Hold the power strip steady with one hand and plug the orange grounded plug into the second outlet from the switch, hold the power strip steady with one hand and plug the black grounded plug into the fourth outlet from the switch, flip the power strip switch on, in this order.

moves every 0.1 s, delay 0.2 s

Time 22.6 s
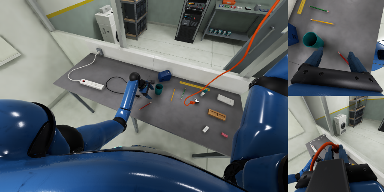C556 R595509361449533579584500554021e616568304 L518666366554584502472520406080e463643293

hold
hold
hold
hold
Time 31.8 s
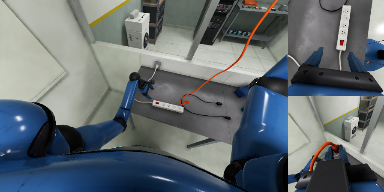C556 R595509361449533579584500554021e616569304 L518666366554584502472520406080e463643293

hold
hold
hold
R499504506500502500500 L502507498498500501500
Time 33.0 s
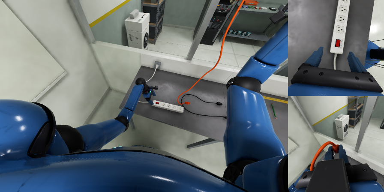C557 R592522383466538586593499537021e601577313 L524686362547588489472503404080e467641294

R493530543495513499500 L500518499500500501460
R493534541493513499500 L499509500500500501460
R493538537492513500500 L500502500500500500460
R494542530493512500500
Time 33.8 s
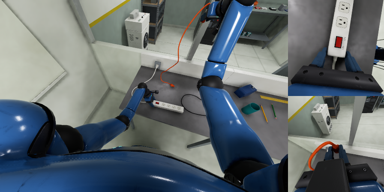C557 R587554417500555583600501499021e576586321 L525698361545588487473500404052e468641295

R496553491496506501500 L500499500500500500490
R497552486497505501500 L500499500500500500490
R497551482497504500500 L500499499
R497551481497504500500
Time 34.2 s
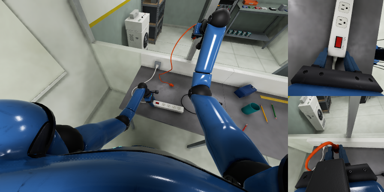C557 R585578417510562578599501487021e570599317 L525698361545588487473500404052e468641295

R496551480497504501500
R496549480497504501500
R495548479498503500500
R495548477498503500500
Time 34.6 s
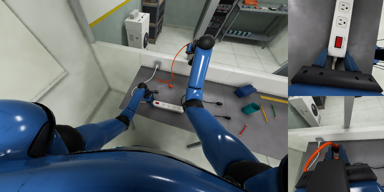C556 R584601409514565574598501481021e567616307 L525698361545588487473500404052e468641295

R493547476498503500500
R492545475498502500500
R491543474499502501500
R490541472499502501500
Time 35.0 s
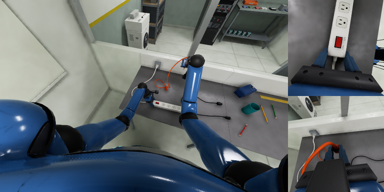C556 R581623399518568571597500476021e563631294 L525698361545588487473500404052e468641295

R488540471499502500500
R487538470
R486536469499501500500
R485534468
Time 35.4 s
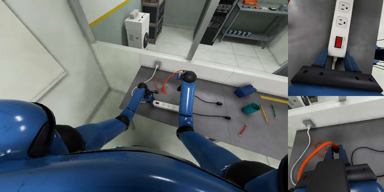C556 R576642387519569570596500473021e560642278 L525698361545588487473500404052e468641295

R484533468
R484532467
R484531467
R484531468
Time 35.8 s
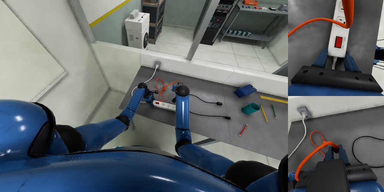C556 R570657374520570569596500472021e557649260 L525698361545588487473500404052e468641295

R485531469
R486530472
R487527477
R490522483
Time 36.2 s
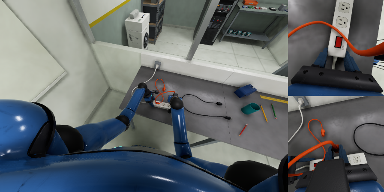C556 R563671359520570569596500472021e556652242 L525698361545588487473500404052e468641295

R493516489
R497509495
hold
hold
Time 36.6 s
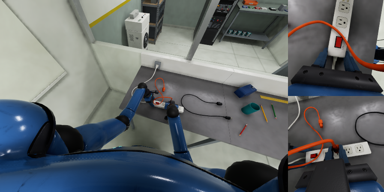C556 R558681352520569569596500472021e557652233 L525698361545588487473500404052e468641295

hold
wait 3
L500498500
hold
hold
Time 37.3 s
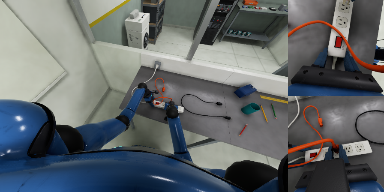C556 R558682351520570569596500472021e557652232 L525698361545588487473500404052e468641295

hold
R499501499
R499503499501499500500
R499505500502499500500
R500505500
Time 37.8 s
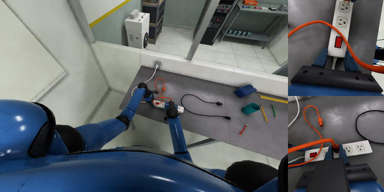C556 R558682351520570569596500473021e557652232 L525698361545589487473500404052e468641295

R500505500
R500505500
R500505499
R500505499
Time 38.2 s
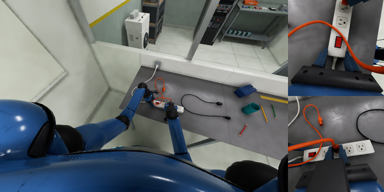C556 R558685352519568570596501473021e557652231 L525698361545589487473500404052e468641295

R500506499499500500500
R500507499
R500508498
R500509498498500501500
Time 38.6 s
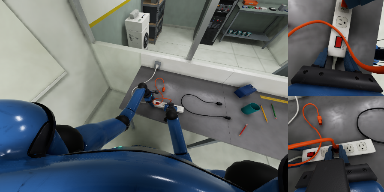C556 R558686352519568570596501473021e557652231 L525698361545588487473500404052e468641295

R500511498 L500498500
R500511498
R500512498
R500514497
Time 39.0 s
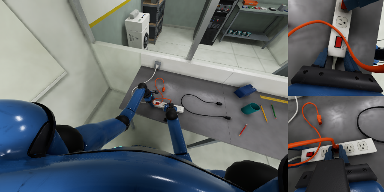C556 R558688352519568571596501473021e557652231 L525699361545588487473500404052e468641295

R500516497496500501500
R500518496
R500520496495500501500
R500522495494500501500
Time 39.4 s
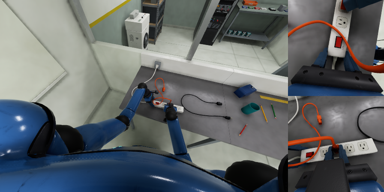C556 R558688352519567572596501473021e557652231 L525699361545588487473500404052e468641296

R500521495
R500522495
R500523495493499502500
R500524495
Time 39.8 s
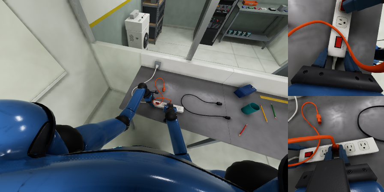C556 R558690352520567572596501473021e557652231 L525699361545588487473500404052e468641296

R500525495
R501501501500500500500 L501501501500500500500
hold
R500501503 L500501502
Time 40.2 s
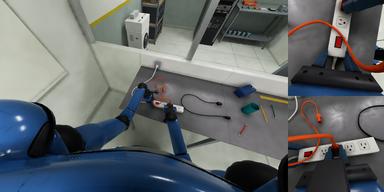C556 R558691352519567572596501474021e557652231 L526699362545588487473500404052e468641296

hold
hold
hold
R500500500
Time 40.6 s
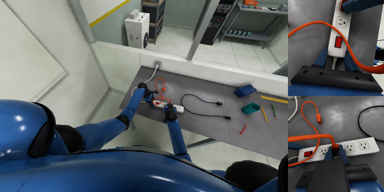C556 R558691352519567572597501474021e557652231 L525698361545588487473500404052e468641295

R500499500500500501521
hold
R500499500500500500500
hold
hold
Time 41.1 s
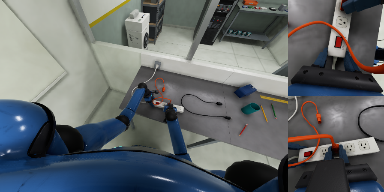C556 R558690352519567572597501474029e557652230 L525698361545588487473500404052e468641295

hold
R500499499
R499494495
R497488489
R495479482
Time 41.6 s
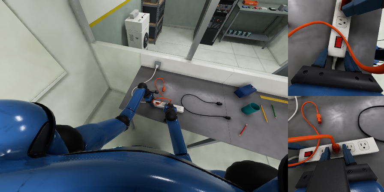C556 R558690352519567572597501474042e557652230 L525699361545588487473500404052e468641295

R497473476499500499500
R508472475495498494500
R522476477491495489500
R537486485486492485500
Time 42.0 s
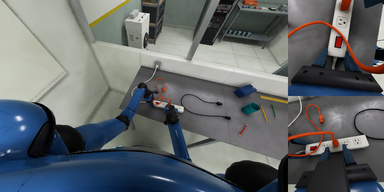C556 R557680343520568571597499474042e558651224 L525699361545588487473500404052e468641295

R548495492483490482500
R552499495482490480500
R552499496481490481508
R553499496480489482500
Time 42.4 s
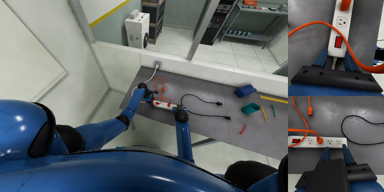C556 R574675337528576559596472490042e557651224 L525699361545588487474500404052e468641295

R553499496479489482500
R553499496479489483500
R553499495478488484500
R553498495478488485500
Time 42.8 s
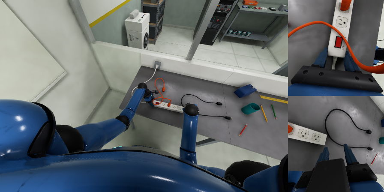C556 R597674335541582540584449518050e556652235 L525699361545588487473500404052e468641295

R553498495477488486500
R553498495477488487500
R552497495476489488500
R552497495476489489500
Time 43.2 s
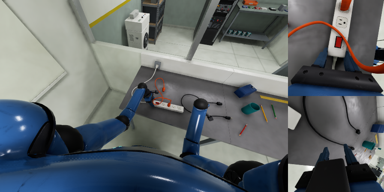C556 R617674332551582524569444547050e561651247 L525699361545588487473500404052e468641295

R553497496475488490500
R553496496475489490500
R552496495475489491500
R552499495474489492500
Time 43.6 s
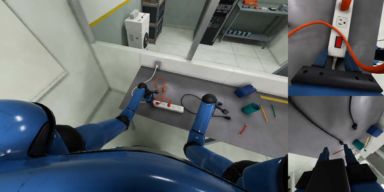C556 R642673330563578502547460579050e568648259 L525699361545588487473500404052e468641295

R551503496474490493500
R543513496478492495500
R533523497483494496500
R519524498490496497500
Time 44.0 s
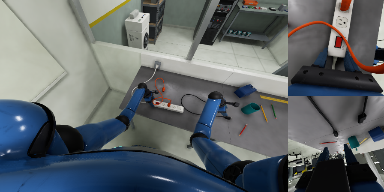C556 R664673328572568484531489594050e578643269 L525699361545588487473500404052e468641295

R506518500
R501510500
hold
hold
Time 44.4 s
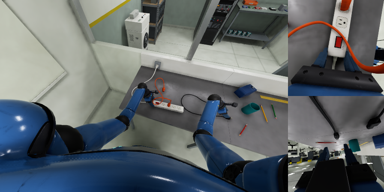C556 R671683327574564479527500596050e582640273 L525699361545588487473500404052e467641295

hold
R505504500
R512509499500499500500
R520515497500498500500
R524520496500498500500
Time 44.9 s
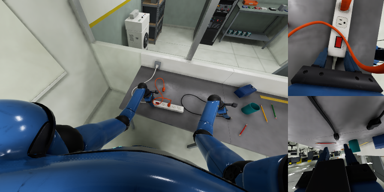C556 R672684327574564480527500596050e583640273 L525699361545588487473500404052e468641295

R522523497500498500500
R516523498
R510519498500499500500
R505515499
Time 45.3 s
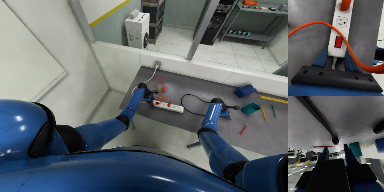C556 R681692326575564481524500597050e588636276 L525699361545588487473500404052e467641295

R502508500
hold
R500501500
R500501500500500501460
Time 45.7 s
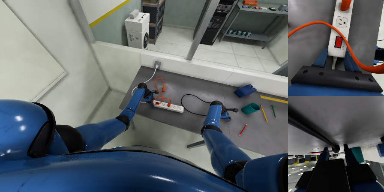C556 R684698325575564482523500597050e592633278 L525699361545588487473500404052e468641295

R500501500500500501460
R500501500500500500460
hold
R500501500500500500460
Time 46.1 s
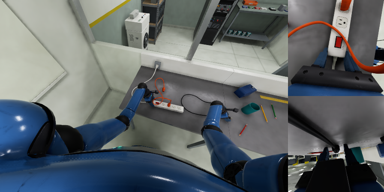C556 R684699325575564482523500597050e592633278 L525699361545588487473500404052e468641295

R501501500500500500468
R501501500
hold
hold
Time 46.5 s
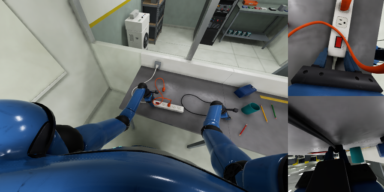C556 R684698325575564482523500597021e592633278 L525699361545588487473500404052e468641295

hold
R500493500
R500483500
R498469500503501501500
R494461500506502501500
R489464502510504502500
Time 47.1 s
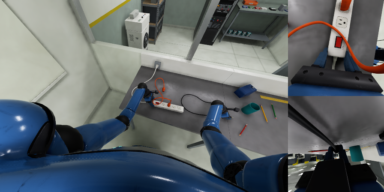C556 R684695325575564482523500597021e591635276 L525699361545588487473500404052e467641295

R484473503514506503500
R482482503516507504500
R482490502516508505500
R482494502516508505500
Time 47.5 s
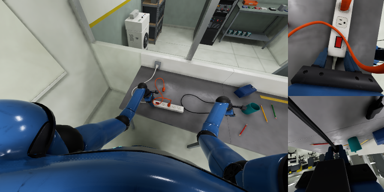C556 R679680326572568489529486595021e586640271 L525699361545588487473500404052e468641295

R482497503516508505500
R482499503515508506500
R482499503515508506500
R481499503515508507500
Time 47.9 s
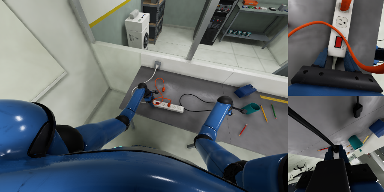C556 R671677327566575498541466584021e582643266 L525699361545588487473500404052e468641295

R482499503515508507500
R482499502515509507500
R482499502515509507500
R482499503514509508500
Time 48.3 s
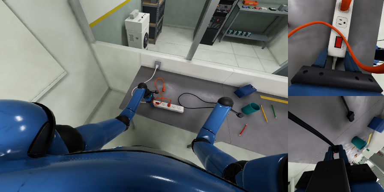C556 R663677328559580509555453569021e579645262 L525699361545588487473500404052e468641295

R482499503514509508500
R481499503514509509500
R481498503513508509500
R482498503513508509500
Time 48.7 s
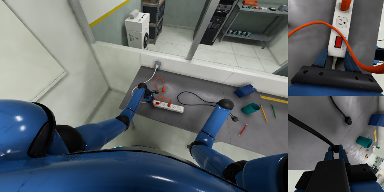C556 R655676329552584519569446549021e575647258 L525699361545588487473500404052e468641295

R482498503513509509500
R482499502513509510500
R481498503513509510500
R481498503512509511500
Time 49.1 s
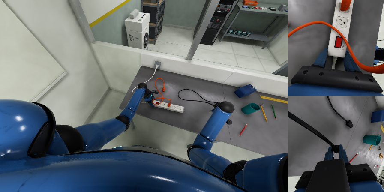C556 R646675330543585530581449528021e572649254 L525699361545588487473500404052e468641295

R481498503512509511500
R481498502512509511500
R480498503512509511500
R478498503511508512500
